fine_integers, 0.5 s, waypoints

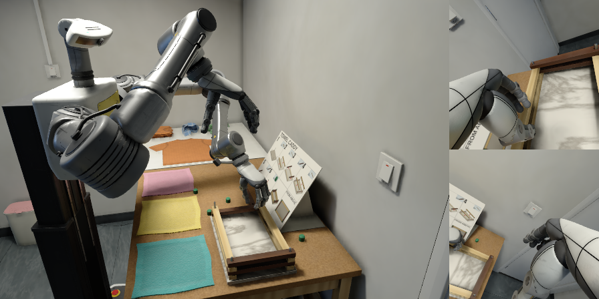R 499 -260 515, 0 0 -100, 100 0 0, 104, tips 9 -10 133, 25 112 135, 7 113 135, -11 113 131. L 592 -42 144, 2 -1 -100, -71 70 -2, 30, tips 15 -28 134, 25 -73 135, 6 -74 136, -12 -74 132. Base. Camera 465 -1010 771, 3 92 -39, 100 -4 -2
49889,-25986,51510,-22173,-22200,-12,10370,876,-995,13308,2491,11223,13492,654,11268,13535,-1140,11307,13135,59215,-4224,14381,-12068,28856,-286,2977,1477,-2750,13411,2471,-7330,13532,637,-7364,13563,-1153,-7433,13174,0,0,0

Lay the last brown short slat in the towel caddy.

49871,-25946,51517,-22195,-22214,11,10370,877,-993,13308,2491,11221,13493,655,11266,13535,-1140,11305,13136,59185,14977,13923,-20365,23878,-75,2970,1521,-2725,13417,2480,-7286,13533,635,-7368,13560,-1151,-7437,13171,1,5,1
